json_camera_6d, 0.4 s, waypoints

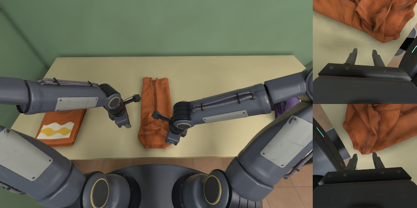R 63 146 627, -10 50 86, 30 -81 50, 46. L -138 80 658, 11 47 88, 32 82 -48, 46. Base. Head 0 54. Camera 681, 0 -58 -81
{"right": {"position": [0.063, 0.146, 0.627], "rotation": [-0.948, -0.309, 0.068, 0.301, -0.810, 0.503], "gripper": 0.046}, "left": {"position": [-0.138, 0.080, 0.658], "rotation": [0.940, -0.337, 0.061, 0.323, 0.816, -0.480], "gripper": 0.046}, "base": [0.000, 0.000, 0.000], "head": [-0.002, 0.949]}

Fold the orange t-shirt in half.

{"right": {"position": [0.063, 0.166, 0.646], "rotation": [-0.990, -0.107, -0.092, 0.046, -0.859, 0.510], "gripper": 0.046}, "left": {"position": [-0.138, 0.134, 0.645], "rotation": [0.982, -0.151, -0.109, 0.076, 0.860, -0.505], "gripper": 0.046}, "base": [0.000, 0.000, 0.000], "head": [-0.002, 0.947]}
